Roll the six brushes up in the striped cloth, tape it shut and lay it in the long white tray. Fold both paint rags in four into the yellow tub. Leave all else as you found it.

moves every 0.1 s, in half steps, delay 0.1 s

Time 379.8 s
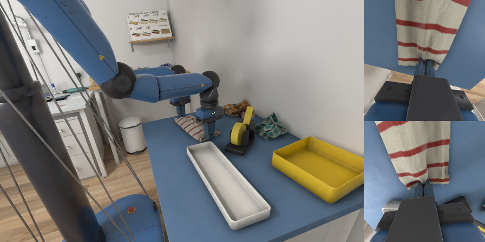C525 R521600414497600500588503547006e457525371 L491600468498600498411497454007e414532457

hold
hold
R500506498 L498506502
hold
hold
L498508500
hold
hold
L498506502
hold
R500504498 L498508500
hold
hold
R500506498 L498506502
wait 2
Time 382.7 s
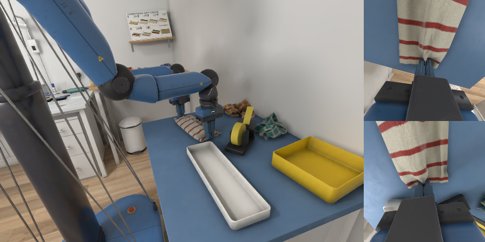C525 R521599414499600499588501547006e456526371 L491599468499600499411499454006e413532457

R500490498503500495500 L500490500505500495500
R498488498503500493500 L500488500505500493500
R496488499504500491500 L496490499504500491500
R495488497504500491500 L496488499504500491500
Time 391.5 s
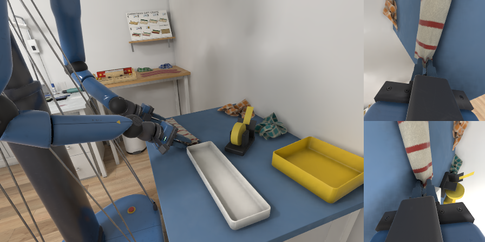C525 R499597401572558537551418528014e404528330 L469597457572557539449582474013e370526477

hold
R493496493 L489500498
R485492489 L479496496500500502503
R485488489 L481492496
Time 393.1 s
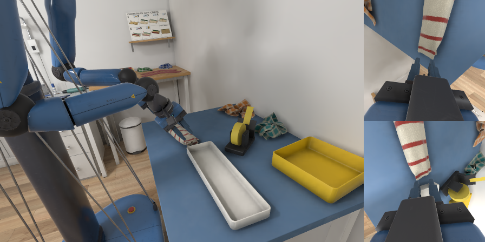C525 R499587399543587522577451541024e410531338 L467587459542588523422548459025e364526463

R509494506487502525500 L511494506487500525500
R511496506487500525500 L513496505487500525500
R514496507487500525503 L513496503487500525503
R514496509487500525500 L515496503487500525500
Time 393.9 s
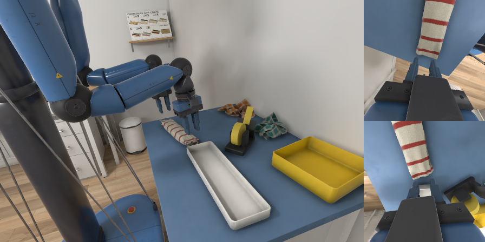C525 R504585403507600503588493547030e434532356 L473585461506600503412507454031e390532455

R502498502497500505500 L502500502499500504500
hold
L498498498
R498500500
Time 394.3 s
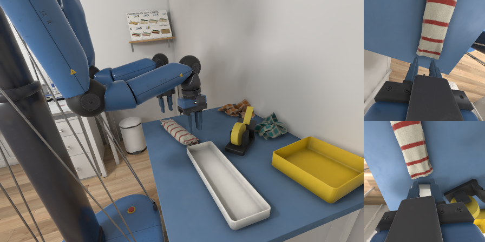C525 R505585404500600499588501547030e439532360 L474585462500600500411500454031e395533455

hold
R501510504 L500510498
R501524506500500502500 L499524494498500502500
R499532506 L496532491
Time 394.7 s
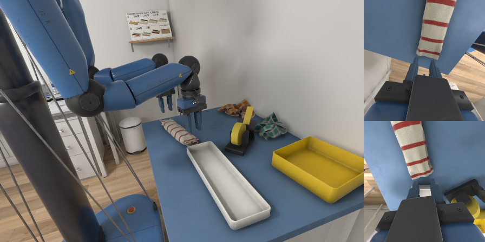C525 R505586404500600499588501547030e439532360 L474586461500600500411500454031e395533455

R499532506498500502500 L496532491498500502500
R499528504 L497528495
R500522502 L500522498
R500520500 L500520498
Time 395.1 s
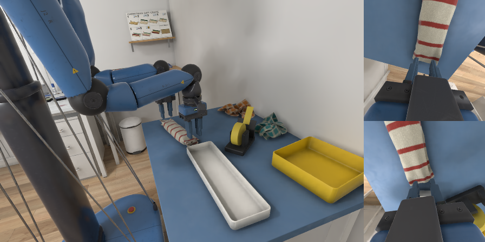C525 R505593405498600498588503547030e441531361 L473593460498600499411497454031e395533455

R500520500 L500518498
R498518500 L500518498
R498514500 L500516500
R500512500500500502500 L500512500
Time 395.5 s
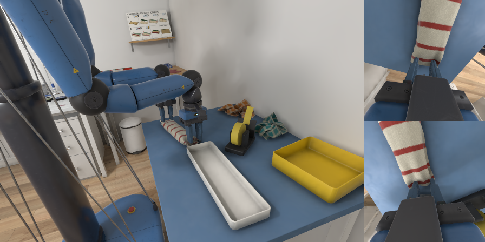C525 R505597405498600498588502547030e441531361 L473597459498600499411498454031e395533455

R500512500 L500508500
L500506500500500502500
R500502500
L500500500
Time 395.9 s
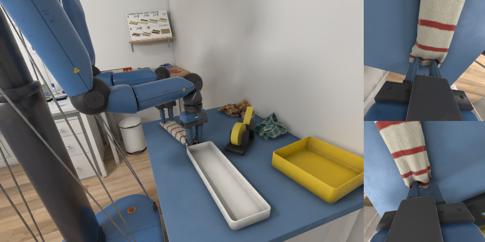C525 R505599406497600498588503547030e441531361 L473600459497600499411497454031e396533455

hold
hold
R500502500 L500502500
R500504500 L500506500
R500504500 L500508500
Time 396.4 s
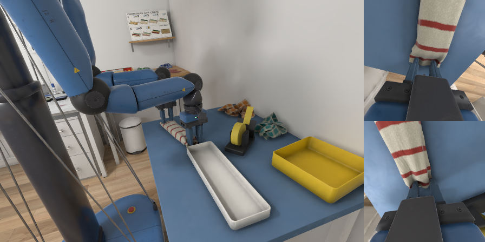C525 R505600406497600498588503547030e442531361 L473600459497600499411497454031e396533455

L500508500
hold
L500506500
hold
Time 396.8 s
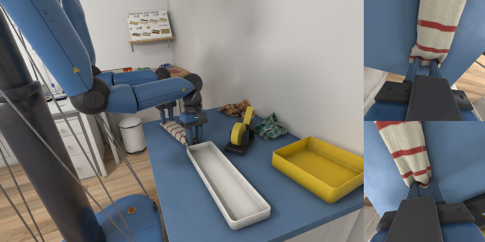C525 R505600406497600498588503547030e442531362 L473600459497600499411497454031e396533455

hold
R500502500500500498496 L498506500500498500496
hold
L500504500
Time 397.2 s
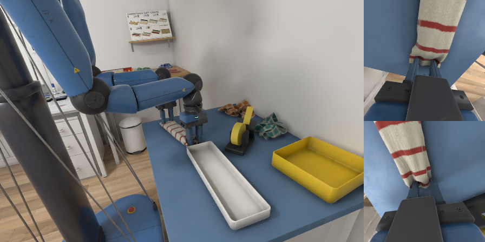C525 R505600406498600498588503547030e441531362 L473600459497600499412496453031e396533455

hold
L500506502
hold
R502502498500500500495 L500506502502500498494
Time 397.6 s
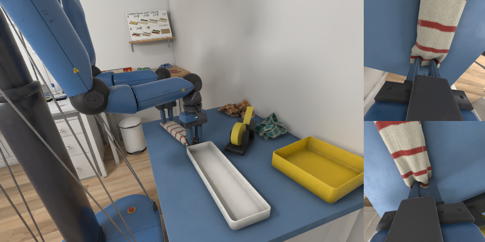C525 R505600406498600498588503547026e441531361 L473600459497600499412496453027e396533455

hold
hold
hold
R500504500498500500495 L500506502500500500495
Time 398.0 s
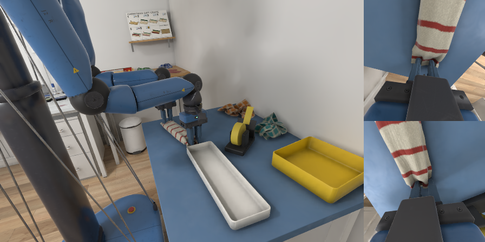C525 R505600405498600498588503547021e441531361 L473600459497600499412497453022e396533455

R500502500
hold
hold
R502504500500500500495 L500506502502500500494
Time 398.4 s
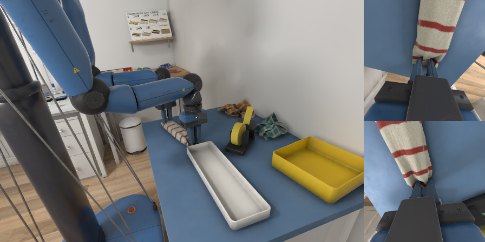C525 R505600405497600498588503547017e442531362 L473600459497600498412497453017e396533455

hold
hold
hold
R502504500500500498494 L498506502502500502494
R502504500500500498494 L498506502502500502494
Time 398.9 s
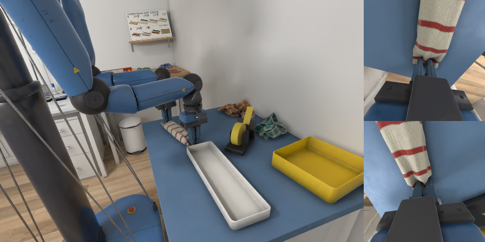C525 R505600405497600498588503547012e442531362 L473600459498600498412497453012e396533455

L498508500
L498508500500500500500
hold
L498506500
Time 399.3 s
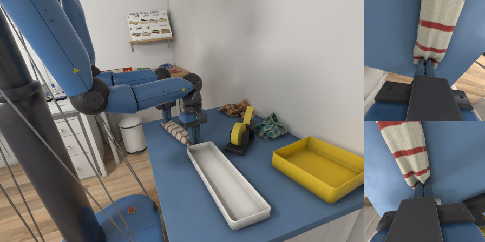C525 R505600406498600498588503547006e441531361 L474600459498600499412497453007e396533455

R502506500
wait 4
R502504498 L498508500
hold
L498506500
hold
R500506500
hold
R502506498
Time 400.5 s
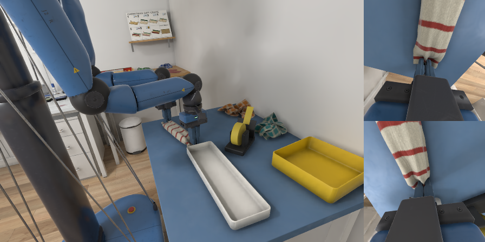C525 R505600406498600498588503547006e441531362 L474600459498600499412498453007e396533455

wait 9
L498508500
hold
L498506500
hold
hold
hold
hold
hold
hold
hold
hold
L498508500
hold
L498506500
hold
hold
hold
hold
hold
hold
hold
L498508500
hold
L498506500
hold
hold
hold
L498504500
R502502500500500498500 L500502500
R502500500502500498500 L500498500502500500500
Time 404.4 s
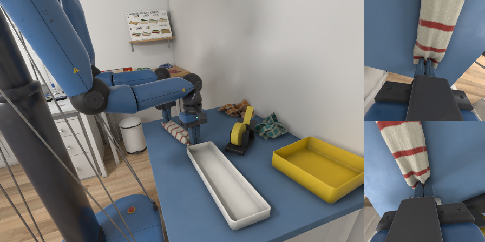C525 R505600406498600498588503547006e441531361 L473600459498600499412497453007e396533455

R502498498502500498500 L500494500
R500494498502500498490 L500492500502500498500
R500490498502500498500 L500490500
R500488500501500496500 L500488500501500496500
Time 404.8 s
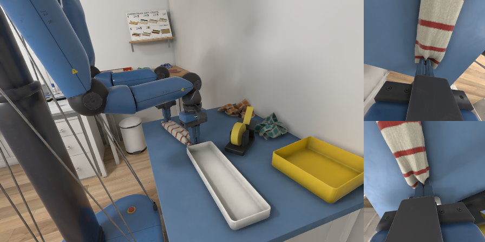C525 R505599406499600500588501547005e440531361 L474598459499600500412499453004e395533455

R500488500501500496500 L500488500503500495500
R498486498503500495500 L498486500503502495500
R497484496503500495500 L498484500503502495500
R498482498503500495500 L500484500503500495500
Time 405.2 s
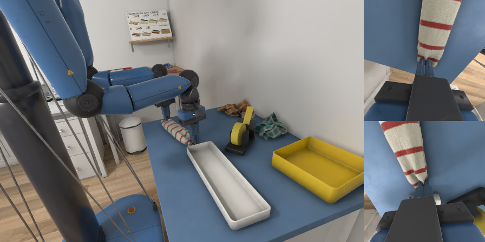C525 R505596405503600501588497547004e438532359 L473595459502600502411503454004e393533455

R500482498503500493500 L500484500503500495500
R500482498503500493500 L500482502503500495500
R500482500503500495500 L500482502503500495500
R502482502503500495500 L502480502503500493500
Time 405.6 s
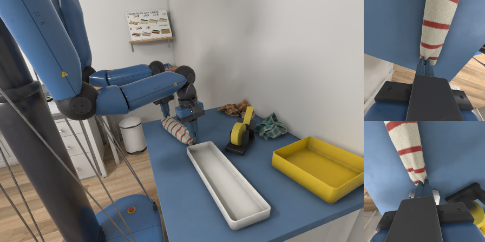C525 R505592405507600504588492547004e435532357 L474591459506600504412507454004e390533455

R504482501503500493500 L505480503503500493500
R507480503503500493500 L509482506503500493500
R509480504503500493500 L512482508503500493500
R511482504503500493500 L512482508503500495500
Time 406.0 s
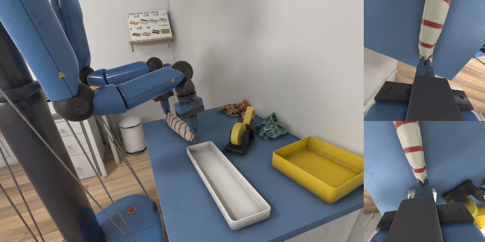C525 R506587405512599506588487546004e434532356 L475587460511599506412513454004e389532455

R511484506503500493500 L514484507503500495495
R511486506503500495500 L514486507503500493500
R513488505505500495500 L514488509503500493500
R516490507505500493500 L517490511503500493500
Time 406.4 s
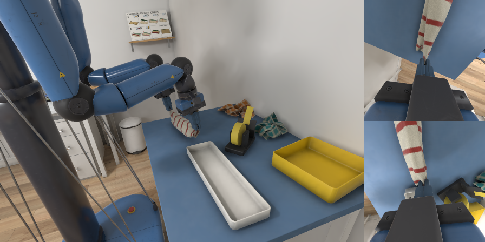C525 R509584407516598508587482546004e434532356 L478584462516598508413518454004e389532455

R516492507503500493500 L520490510503500493500
R516492509503500493500 L520492510505500495500
R516494509503500495500 L518496511503500495500
R511496506 L511498506
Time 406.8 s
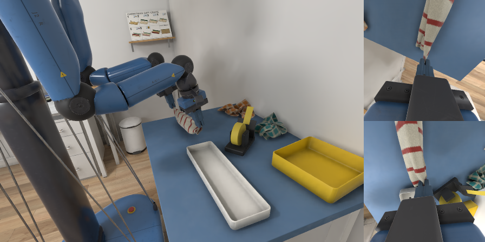C525 R512582408521597511586477545004e434532357 L482582465520597511414523455002e391533455

R504498501 L502498502502500498500
R500498500500500498500
hold
L500500500
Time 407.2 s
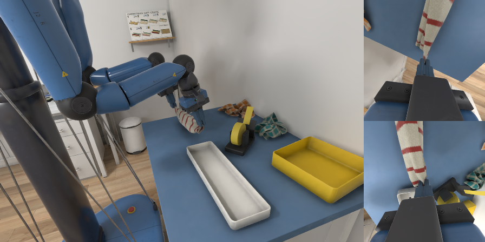C525 R513582409522597511586476545004e435532357 L483582465521597512414524455002e391533455

hold
R500502498500502502500 L504502501498500502500
R500506498499504504500 L511504502497504507500
R502508500497506505500 L516504501495506507500
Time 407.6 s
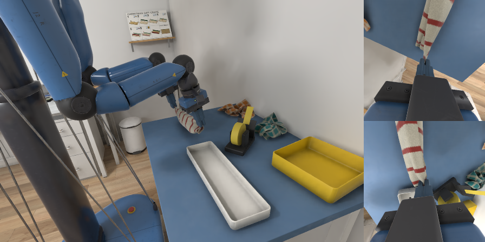C525 R513582409521597510587477544004e435532357 L484582465520597511413522455002e392533455

R502508500497506505500 L517504503495506507500
R500506498497506505500 L517504503498506509500
R500506498499508504500 L515506501498506509500
R500506498499506506500 L515506501495506507500
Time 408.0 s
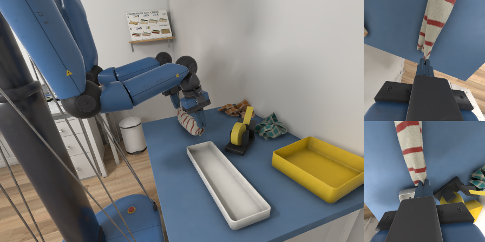C525 R513584409517598507589481541004e437532359 L488583466514599507410516459002e399533455

R502506498497506507500 L515506501495506507500
R502506500497504505500 L516508501498506509500
R500504500499504504500 L517508503498504509500
R500504498499506504500 L515508503496504509500
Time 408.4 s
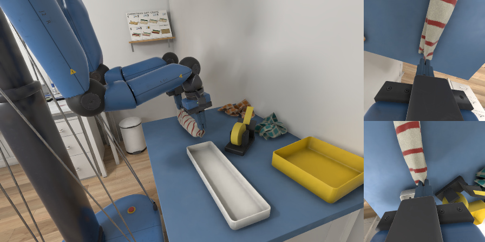C525 R514586408513599505592486537004e440531360 L491585466508600504408509463002e406533456

R500504498497504505500 L515510501496504509500
R500504500497504505500 L515510501497504507500
R500504500499504506500 L513510502497504507500
R500504498499504506500 L513510502497504507500
